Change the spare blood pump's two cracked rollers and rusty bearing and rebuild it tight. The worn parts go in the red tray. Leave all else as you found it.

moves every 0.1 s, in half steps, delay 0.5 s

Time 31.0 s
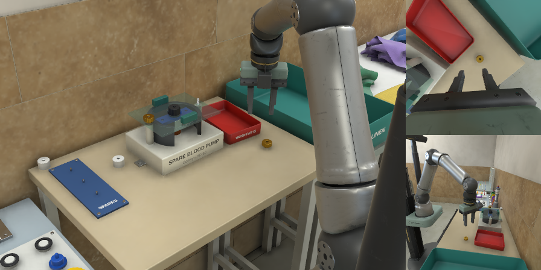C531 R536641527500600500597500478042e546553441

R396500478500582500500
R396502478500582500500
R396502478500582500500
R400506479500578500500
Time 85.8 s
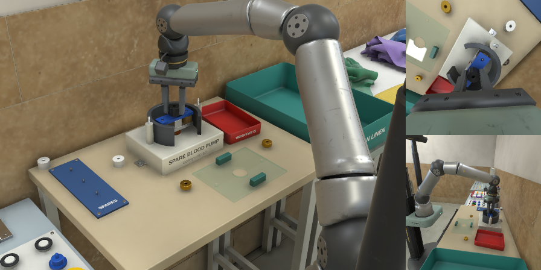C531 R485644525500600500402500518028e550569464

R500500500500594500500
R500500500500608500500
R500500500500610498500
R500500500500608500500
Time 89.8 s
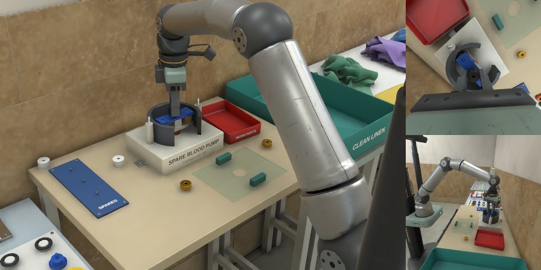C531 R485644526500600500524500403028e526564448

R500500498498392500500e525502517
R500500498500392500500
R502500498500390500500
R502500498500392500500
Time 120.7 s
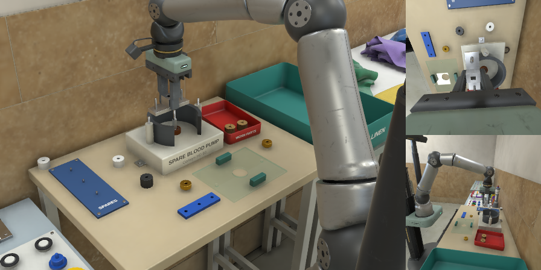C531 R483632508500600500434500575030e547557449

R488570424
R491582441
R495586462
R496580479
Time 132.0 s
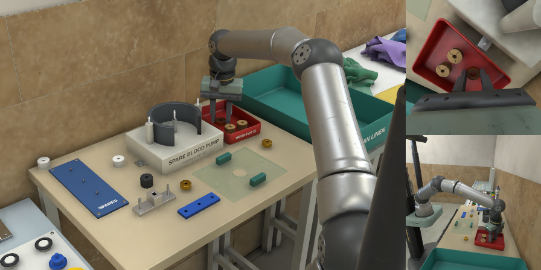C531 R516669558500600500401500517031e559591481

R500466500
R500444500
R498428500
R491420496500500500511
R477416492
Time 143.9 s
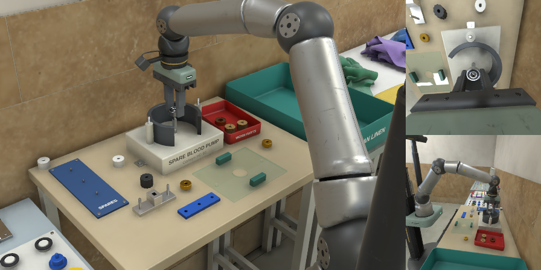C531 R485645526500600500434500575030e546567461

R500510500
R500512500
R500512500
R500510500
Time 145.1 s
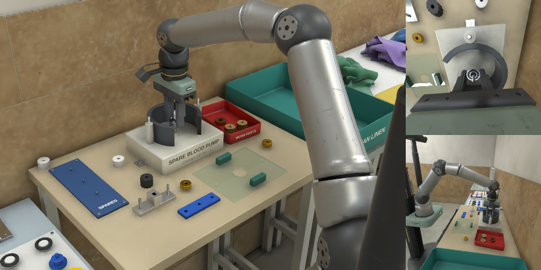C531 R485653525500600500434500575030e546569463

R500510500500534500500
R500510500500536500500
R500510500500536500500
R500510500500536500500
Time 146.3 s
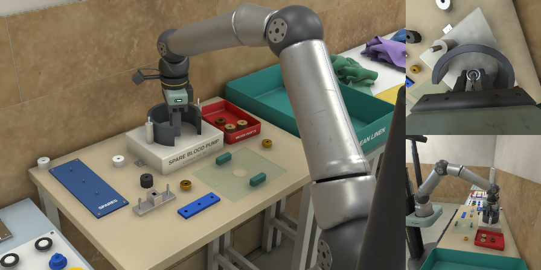C531 R485658526500600500482500598030e542569462

hold
R500498500
hold
R500496500
R500476500
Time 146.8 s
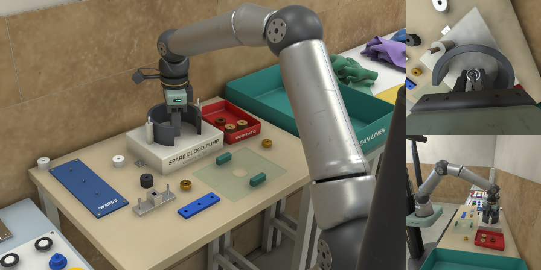C531 R485658525500600500484500599035e542569462

R500454500
R500436500
R498432500
R497438493500498500500
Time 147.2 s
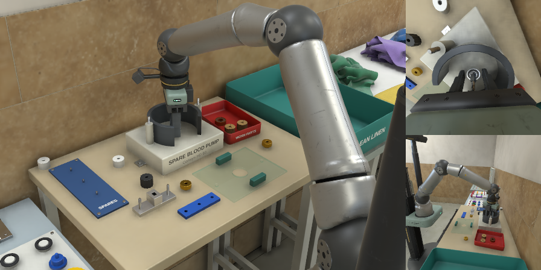C531 R485658525500600500484500599040e542569462

R497454481500494500509
R494470458500488500500
R490484435500484500500
R486492414500480500500
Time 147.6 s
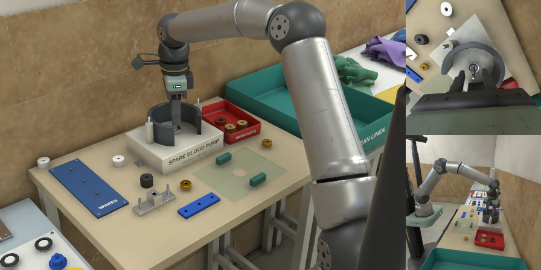C531 R485645525500600500484500599040e543566459

R484494401500476500500e518462448
R483496395500474500500
R485502395498474500500
R483508395498474500500
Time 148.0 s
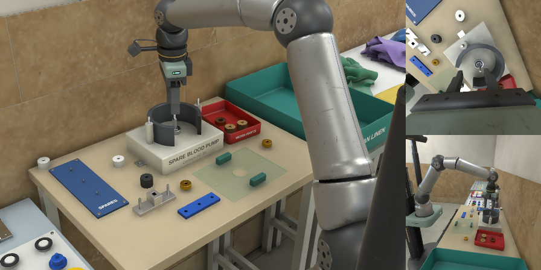C531 R484638517500600500476500597049e544560452

R483518399500474500500
R483534405500474500500
R485550416498476500500
R489562439498478500500
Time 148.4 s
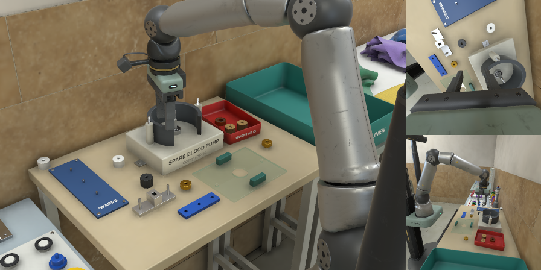C531 R480637494500600500458500591049e548552439

R495564462500482500500
R497552483500490500500
R500536492
R500520498
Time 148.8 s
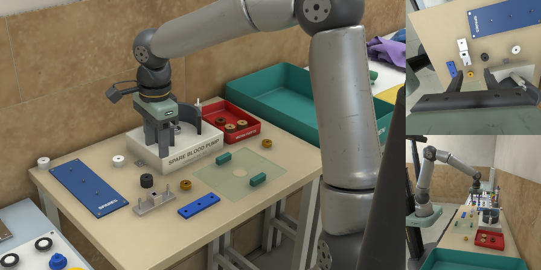C531 R477645473500600500441500581049e547548431

R500508500
hold
R500500502500498500500
hold
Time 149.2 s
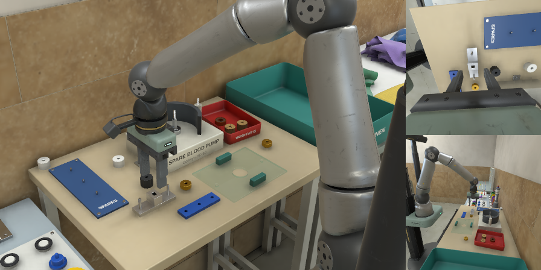C531 R476656467500600500434500575049e545549434

hold
R500514500500500500494
R500532500
R500544500
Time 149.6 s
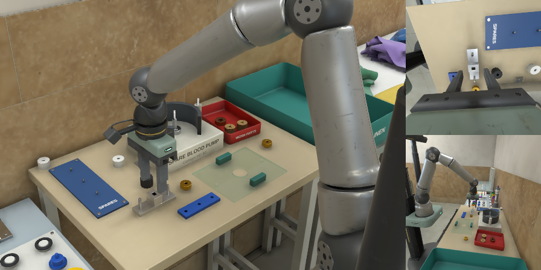C531 R476657468500600500434500575049e545550434

R500546500500498500500
R500538500
R500528500
R498516500
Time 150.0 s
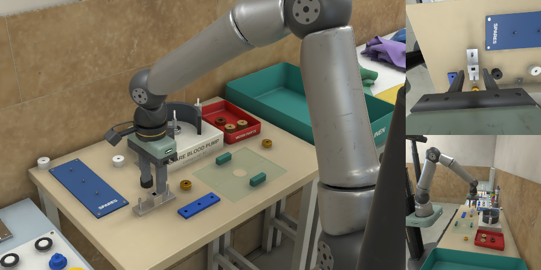C531 R476660468500600500434500575043e544551436

hold
R500500500
R502500500500500500460
R500500500500500500460
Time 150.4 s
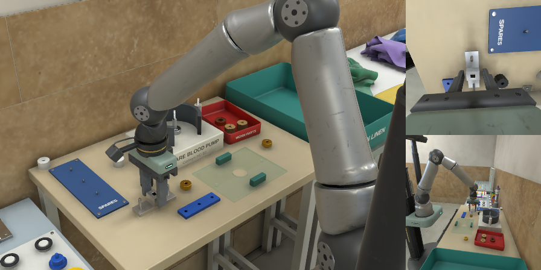C531 R476669468500600500433500574043e541554440

R500500500500500502470
hold
hold
hold
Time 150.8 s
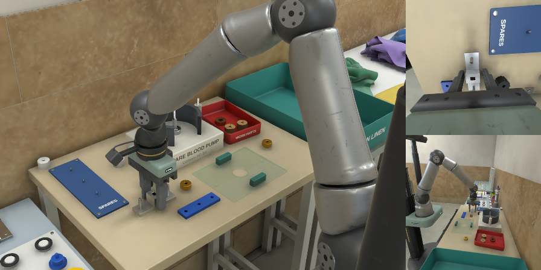C531 R476670468500600500433500574042e540554441

R500482500
R500458500
R501434504
R502420513
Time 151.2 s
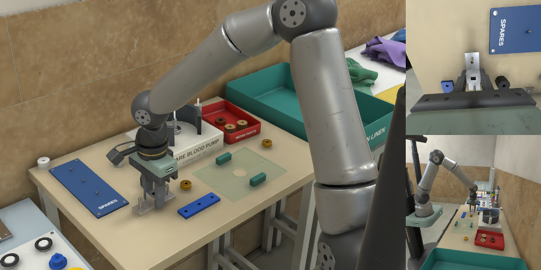C531 R476670468500600500433500574030e541554441

R505410529
R507408548
R510420567
R513436582500502498500
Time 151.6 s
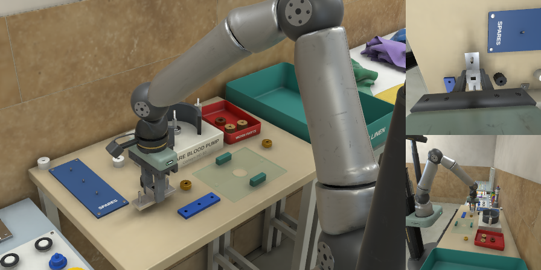C531 R476661468499600500433499574030e544551437

R517454595
R516466601500500500500
R517478605
R518486607e500538565
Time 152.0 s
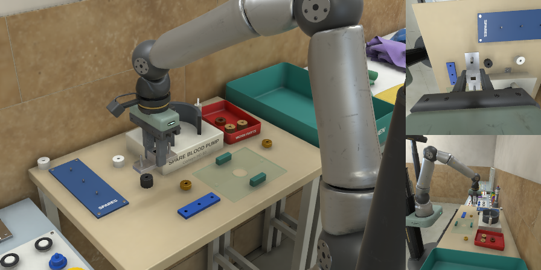C531 R477644476499600500433500574030e548548432

R517494605
R514500596
R511508580
R509518561
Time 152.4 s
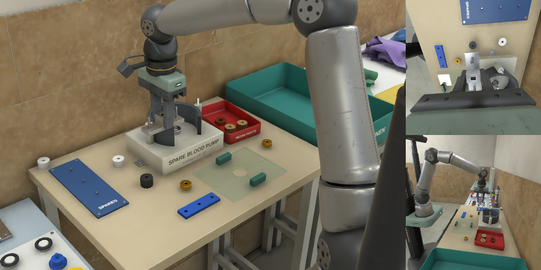C531 R481634497500600500433500574030e548552440

R506524532
R500526510
R500516500
R500508500
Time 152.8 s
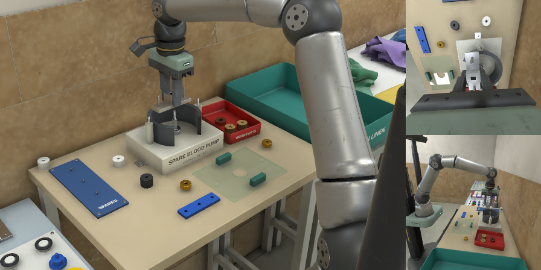C531 R484633519500600499433500574030e547561454

hold
hold
hold
hold
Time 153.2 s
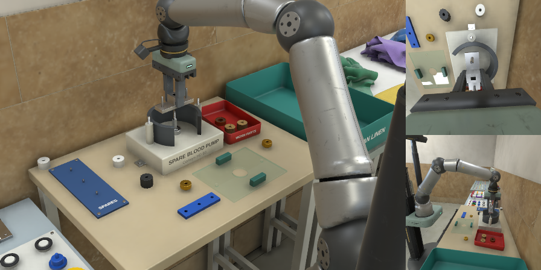C531 R485639525500600500433500574030e546566460

R500502500
R500506500500502500500
R500510500
R498512500
R500510500
R500510500
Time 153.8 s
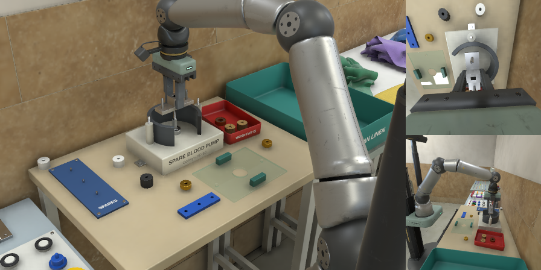C531 R485639525500600500433500574030e546566460

R500510500
R500510500
R500510500
R500510500
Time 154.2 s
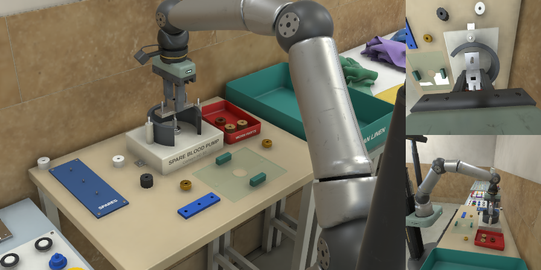C531 R485642525500600500434500575030e546567460

R500510500
R500510500
R500512500
R500512500
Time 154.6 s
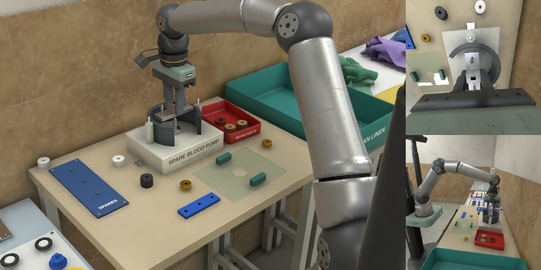C531 R485644525500600500434500575030e546567461

R500510500
R500510500
R500510500
R500510500
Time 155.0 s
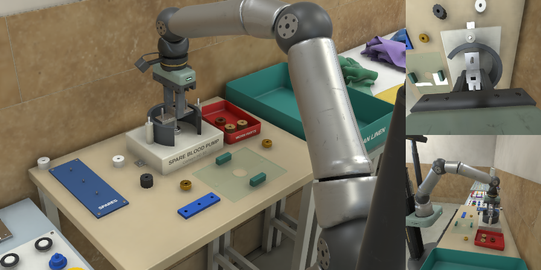C531 R485646525500600500434500575030e546568461

R500510498
R500510498
R500510500
R500510500
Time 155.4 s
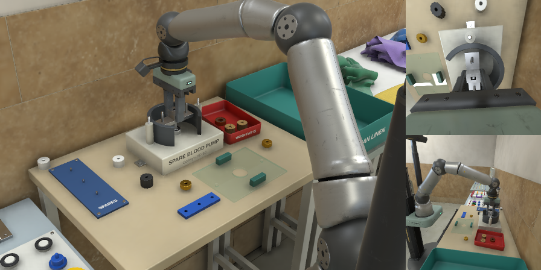C531 R485649526500600500434500575030e546568462

R500510500
R500510500
R500510500
R500510500
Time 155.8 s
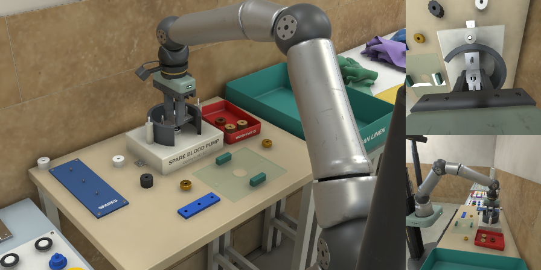C531 R485651525500600500434500575030e546569462

R500508500
R500506500
R500500500
hold
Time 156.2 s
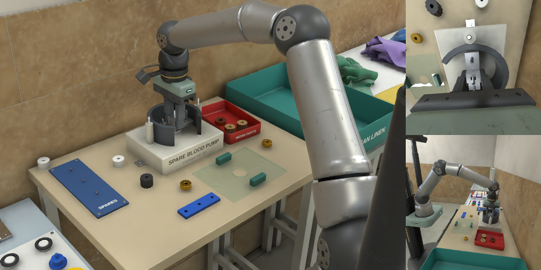C531 R485654525500600500434500575030e545569463

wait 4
R500500500500500500510
hold
hold
R500486500
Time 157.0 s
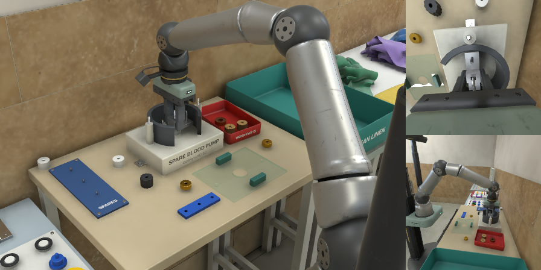C531 R485654525500600500434500575030e545570463

R500464500
R500448500
R500442500500500500510
R491450494500498500500
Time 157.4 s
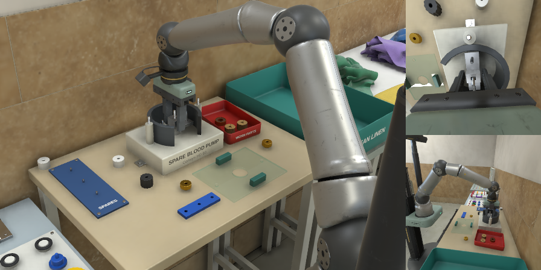C531 R485654525500600500434500575040e545570463

R476460485500494500500
R458472476500492500500
R441482466500490500500
R425490455500488500500
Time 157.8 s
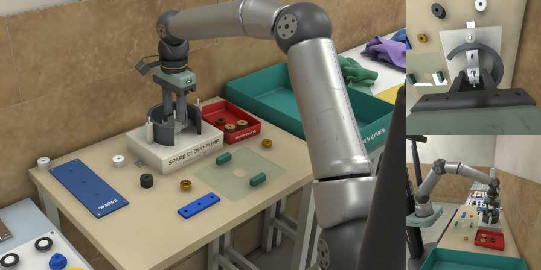C531 R485644525500600500434500575048e546567461

R418494452500488500500
R420504452500488500500
R425516455500488500500
R438536464500488500500
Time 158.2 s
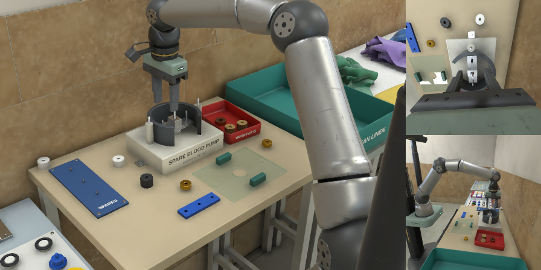C531 R478638521500600500430500572050e543566459

R452558473500488500500
R471568482500490500500
R483568491500492500500
R494554497
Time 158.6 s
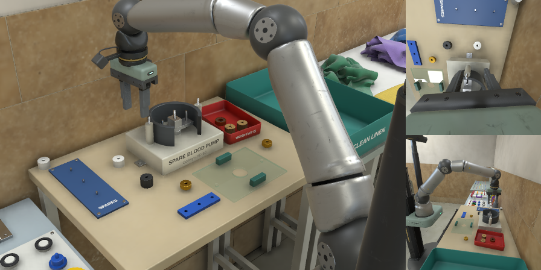C531 R461637511500600500424500565050e534568457

R498538500500498502500
R500520498
R500510500
hold
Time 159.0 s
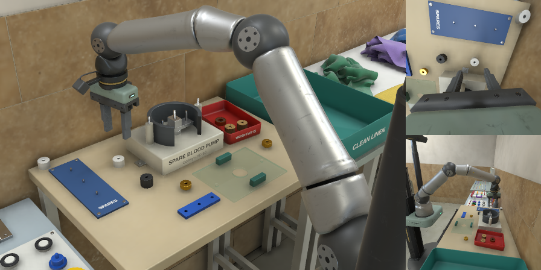C531 R452650505500600500419500558050e527572458

hold
hold
R500514502500500500494
R497532504
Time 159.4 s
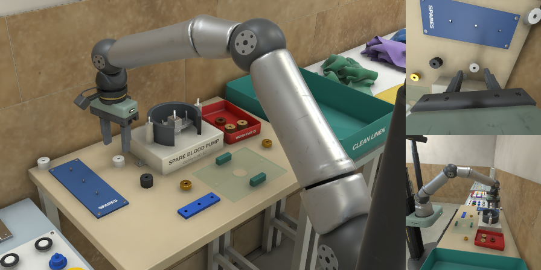C531 R451657505500600500418500557050e526575460

R498544502
R498544500
R498538500e497516514
R500528500
R502514500
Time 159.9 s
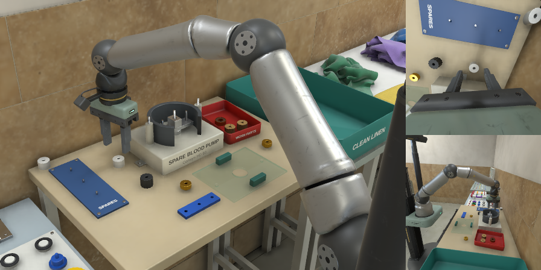C531 R451660505500600500418500557050e525576461

R500506500
hold
hold
R502500500500500500460
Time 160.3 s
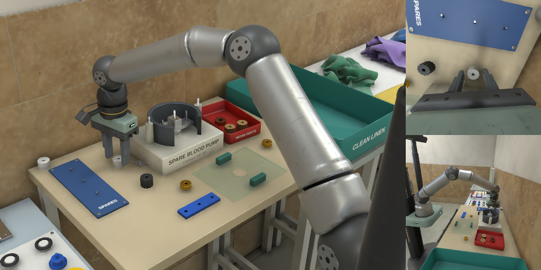C531 R450669506500600500418500557044e525579464

R500500500500500500460
R500500500500500500471
hold
hold
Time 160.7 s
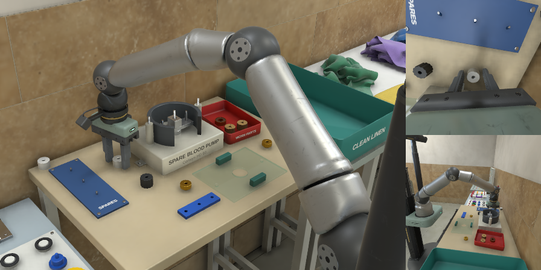C531 R450670506500600500418500557044e524580464

hold
hold
hold
R500480500
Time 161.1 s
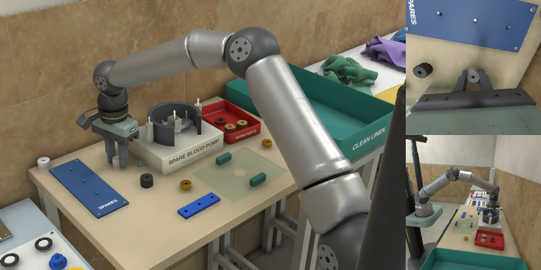C531 R451670506500600500418500557028e524580464

R500458500
R502436502500504500500
R504420503500506498500
R511404506500508500500
R518398512500510500500
R534406523500510500500
R549422530500510500500
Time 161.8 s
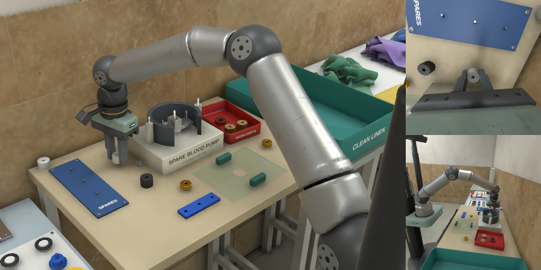C531 R451664506500600500418500557028e526577462

R567448541500510500500
R580476550498510500500
R589496556498510500500
R591504556500510498500
